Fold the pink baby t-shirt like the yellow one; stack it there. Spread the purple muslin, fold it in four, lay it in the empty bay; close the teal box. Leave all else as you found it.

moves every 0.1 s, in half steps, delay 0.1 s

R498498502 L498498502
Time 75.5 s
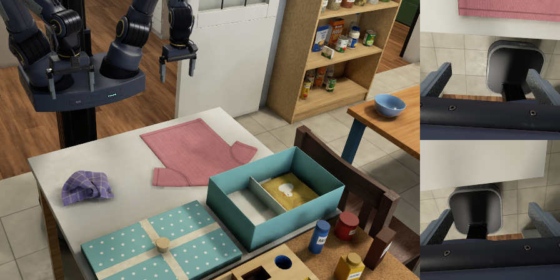C536 R408685552500600500415500448110e345601591 L488696613500600500415500448110e468600680

B504502500
B515507500
R502500500 B528514500
B540521501
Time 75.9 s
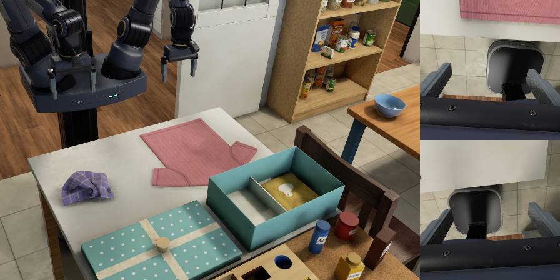C536 R413685548500600500415500448110e351601587 L493695610500600500415500448110e474600676

B546524501
B549525501
B546523500
B538519500
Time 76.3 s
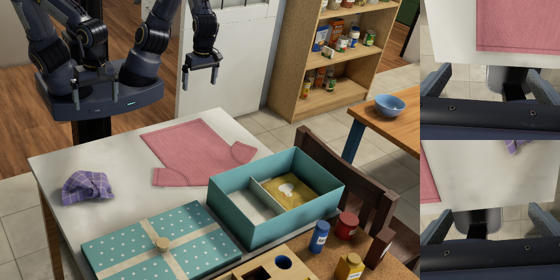C536 R434685536500600501415500448110e371601575 L514696598500600500415500448110e494600664

B527514500
B513507501
L494496503
hold
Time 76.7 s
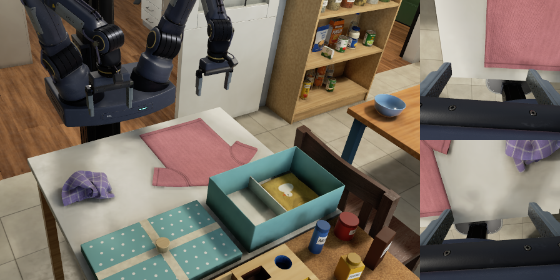C536 R441685532500600500415500447110e378601571 L521696594500600500415500447110e501600661

hold
hold
hold
hold
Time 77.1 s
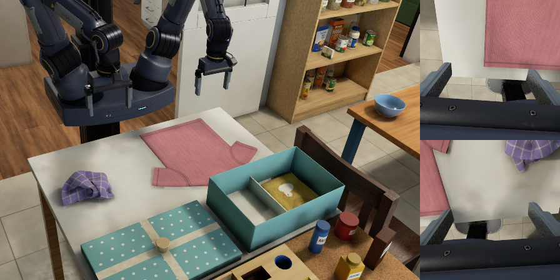C536 R441685532500600500415500447110e378601571 L521696594500600500415500448110e501600660

hold
R495502509500500500496 L504500485500500500496
R492506517500500500492 L510500468500500500492
R491510523 L510502456
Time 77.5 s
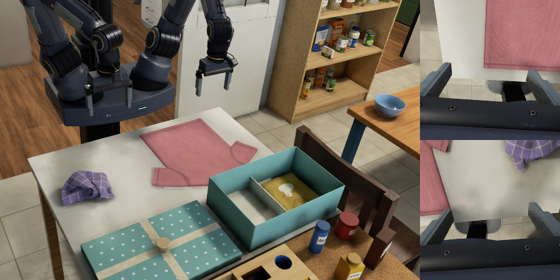C536 R440686534500600500415500448109e377601572 L522696590500600500415500448102e502601657

R491512525500500498489 L508502453500500498496
R494514529 L505502447
R494514531502498498496 L502504441500498498496
R496516533 L498506438
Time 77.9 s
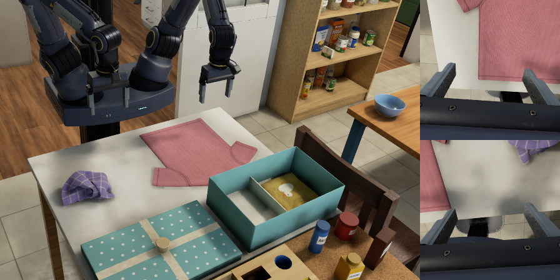C536 R439689540501600501415501447094e375600574 L524697578501600501415501447094e506603646

R500520532500500500496 L493506432500500498496
R502522534500500500500 L487508429
R505522536502500498496 L479510428500500498496
R509524535 L473510429
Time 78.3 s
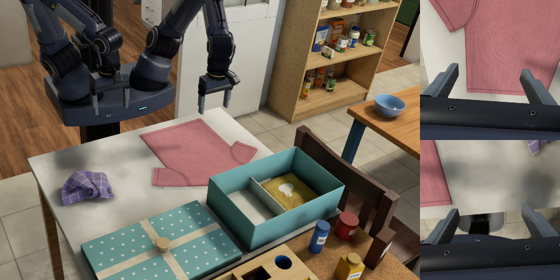C536 R440694547502600501415502447086e375600575 L521699563502600501415502447086e508607632

R513526537500500500496 L466512428500500500496
R517530536500498500500 L460516426500500500500
R521532536502498498496 L452518426500500498496
R522532533 L448520428
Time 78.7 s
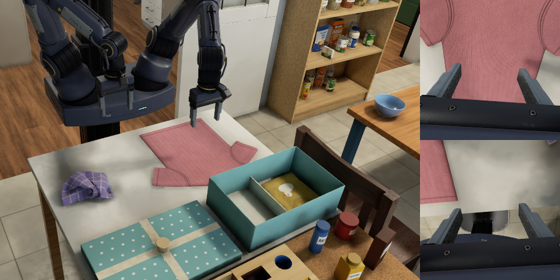C536 R443701554502600502416503446078e379600573 L513702546502600502415503447078e506612617

R524532533500500498496 L445522433500498498496
R526534533 L443524435
R526532529502500498496 L444524441500500498496
R528534529 L442526445
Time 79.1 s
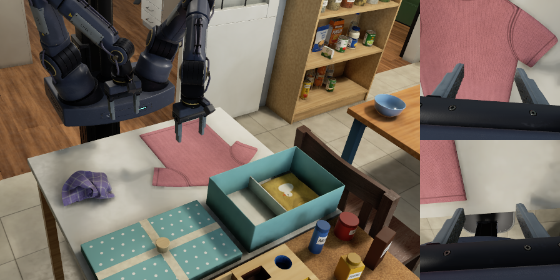C536 R449708561503600502416504446070e386601570 L500708532504600503416504446070e500619603

R525534525500498498496 L445528449500500500496
R525534523 L448528454
R525532521502500498496 L450530460500500498496
R525532519 L455532465
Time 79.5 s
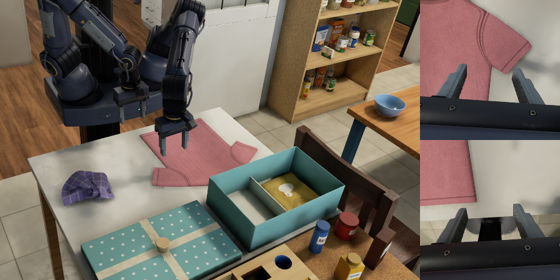C536 R455716566504600503416505446062e396603567 L489715521504600503416505446062e493627592

R520532516500500498496 L462530471498498498496
R518532514 L467530476
R516528512500500500496 L471530482500500500496
R513526510 L476530487
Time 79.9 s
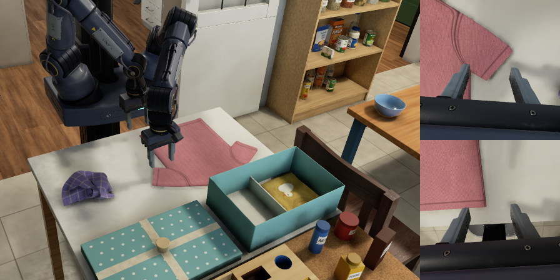C536 R459723568505600503416506446054e405605566 L481722515505600503416506445054e488634586

R511526509502498498496 L483528490500500500496
R507522507 L489524493500500498500
R505520505500500498496 L492526497500500498496
R504516503 L496522499
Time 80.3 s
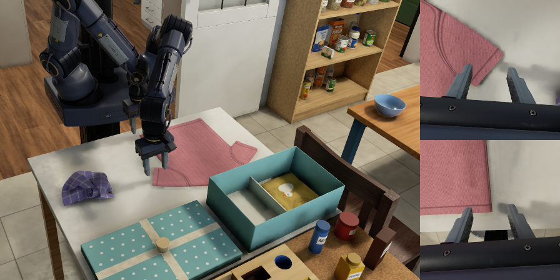C536 R461729570506600504417507445046e410608564 L478728513506600504416507445046e485638583

R502514504 L498518500
hold
R500502502
L500498502
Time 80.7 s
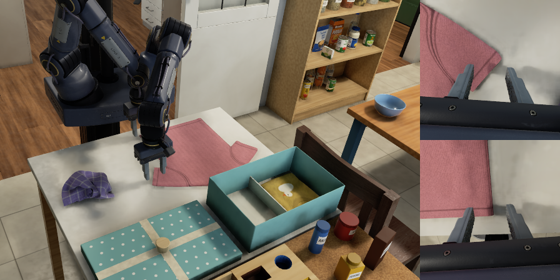C536 R462731570506600504417507445046e412608564 L478730513506600503417507445046e485639582

hold
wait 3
R499498504 L499496504
hold
R500498502
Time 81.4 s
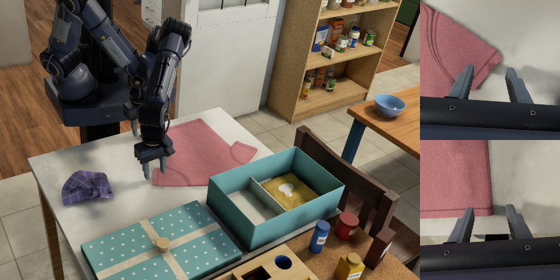C536 R462730570506600504417507445046e412608564 L478730513506600503417507445046e485639582

hold
hold
R498510502 L502512498
R499522504 L503522496502500500500
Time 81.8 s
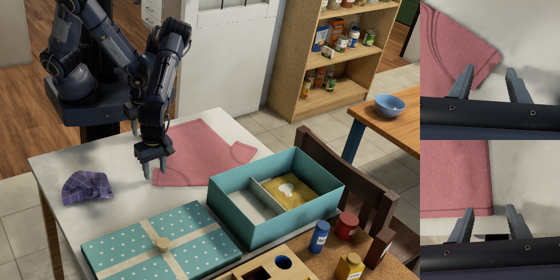C536 R462731570506600504416507445046e413609564 L478731513506600503417507445046e485640582

R498526502 L503528494
R500522502 L501524494
R500514502 L502514498
hold
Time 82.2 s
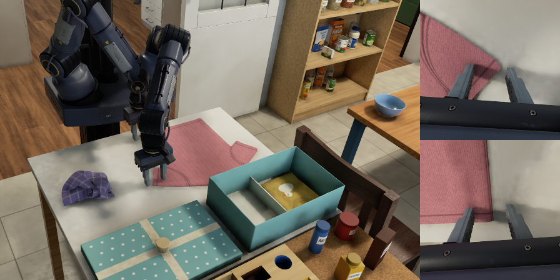C536 R462736570506600504417507445046e417611564 L479736511506600505417507445046e485644579

R498498502
hold
hold
R500502502 L498502500
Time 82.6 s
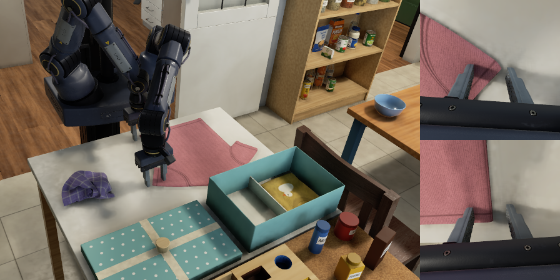C536 R461736570506600504417507445046e417611564 L479736511506600504417507445046e485644579

R500504502 L498504502
R500504502 L500506502
R500502502 L500506502
R500504502
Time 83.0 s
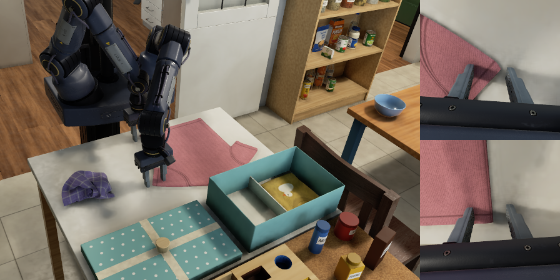C536 R461737570506600504416507445046e418611564 L479737511506600504416507445046e485645579

hold
hold
R500504502502498500500
hold
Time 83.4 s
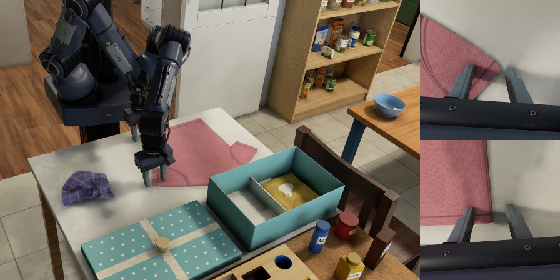C536 R461737570505600504417506445046e418611563 L479737511505600504416507445046e485645579

hold
hold
R500506500498500500500 L500506502500498500500
R500506500498500502500 L500508502498498502500
R500504500498500502500 L502506502497500504500
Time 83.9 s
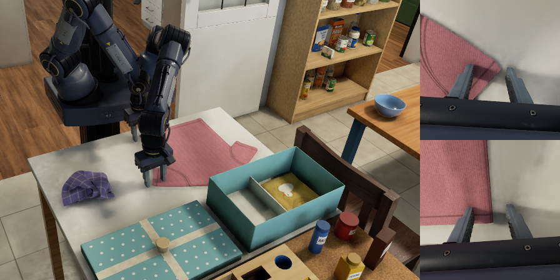C536 R461737570504600503417505445046e419612564 L479737511505600503417506445046e486644579

R500502500496500502492 L502506502498500502492
L500504502
L501504504500500500500
hold
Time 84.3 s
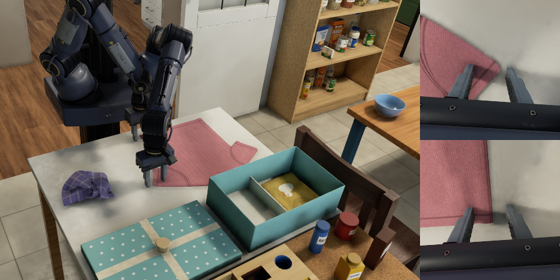C536 R462737570503600501417503445046e420611565 L479737511503600502417504445045e486644580

L498504502
R498504502
R498504502500500502492 L498504502500500502493
R500504502 L501506504
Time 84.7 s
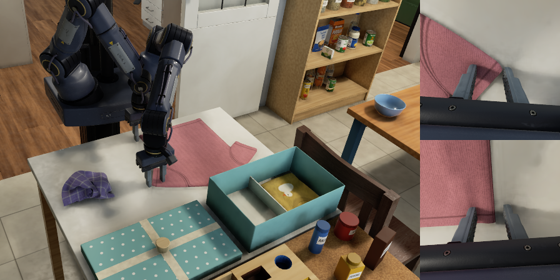C536 R462737570503600502417504445031e420611565 L479737511503600502417504445032e487644580

R500504502500500500493 L503506506500500500492
R502504504 L505506505
R502504504498502502492 L503506506500500500492
R505504505 L505506507
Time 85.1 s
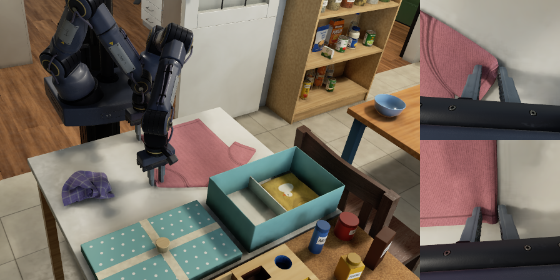C536 R463737571503600502417504445017e420612565 L480737512503600502417504445017e487643580

R503504506500500500494 L503506508500500502494
R503504506 L505506507
R503504506500500502495 L505506505500500500495
R505502505498500502495 L505504507
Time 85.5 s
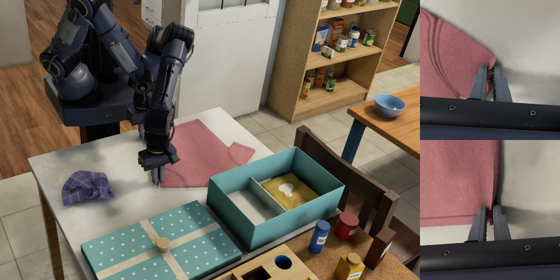C536 R463737571503600502416504445004e421612566 L481737512503600502417503445004e488643581

R503504506 L505504507
R503504506500500500500 L505506507
R503504506 L505506507
R503504506500500500490 L505506505
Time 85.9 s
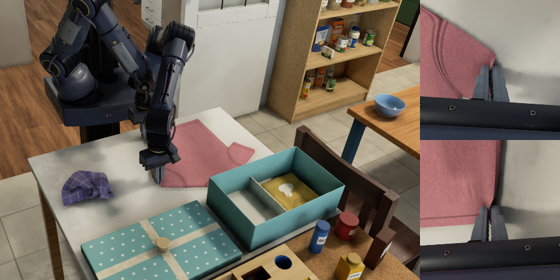C536 R464737572503600501416503445004e422612566 L481737513503600502417503445003e488642581

hold
hold
hold
R498500502500500502500 L502494504500500502500
R500496502 L505484505
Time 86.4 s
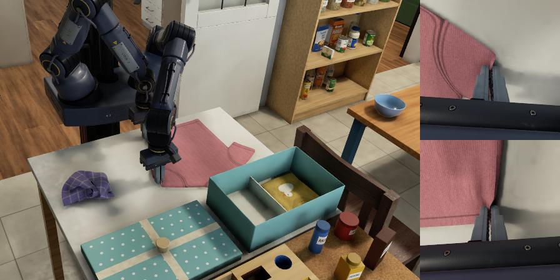C536 R465737572503600501416503445003e422612566 L481737513503600502417503445003e489642581

R501494504499498504500 L505474505499500504500
R501490504497498504500 L503468506497500504500
R501488504495500507500 L507464507495500505500
R502488504495500507500 L509464507495500507500
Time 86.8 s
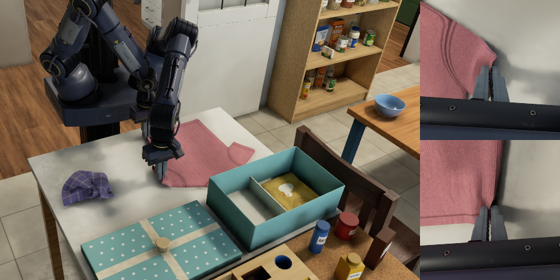C536 R465735573500600500417500445003e422611568 L483731514500600500417500445003e491637585

R502488504495500507500 L513464510495500509500
R504488503495500509500 L518462514495500509500
R507488505493500509500 L523462519495500509500
R507488507493500511500 L527464521493500509500
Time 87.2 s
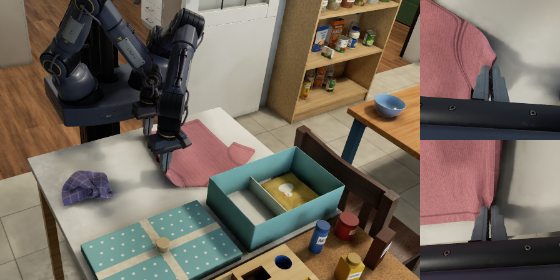C536 R466733573494600496417493445003e424611571 L486723516494600496417493445003e497631591

R509488509493500511500 L533468522493500511500
R509490509493500511500 L536470526494500513500
R511492509491500511500 L538474529492500513500
R511492509492500513500 L542478529491500511500
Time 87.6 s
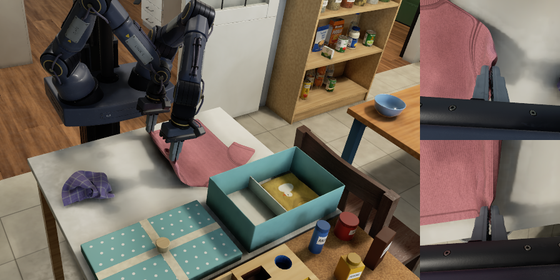C536 R468731574486599491418483446003e428612575 L494717521486599491418483446003e506626599

R511494509490500513500 L544482531492500513500
R511496509490500513500 L545490533492500513500
R513496510490500513500 L549496534490500515500
R513498510490500515500 L547502532490500515500
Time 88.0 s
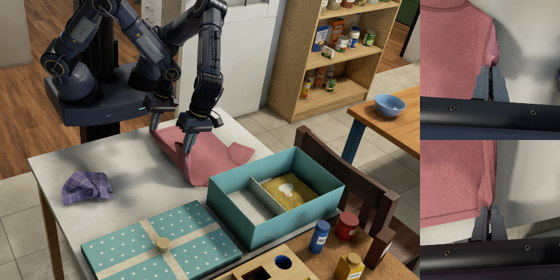C536 R471730576476596484420471447003e435614580 L504714528476596484420472447003e516624609

R511500511490500515500 L546508530490500515500
R509502509490500513500 L540512529492500513500
R509502509490500513500 L538516529492500513500
R509504509490500513500 L536520526490500515500
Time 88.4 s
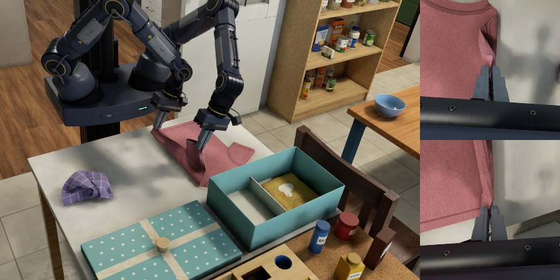C536 R474730578465591477424459450003e442619586 L514716535466591478424459450003e526627618

R507506507492500515500 L531526522490500515500
R505506505492500515500 L527530521490500513500
R505506505490500513500 L522530517492500513500
R504506503490500513500 L518530514492500513500
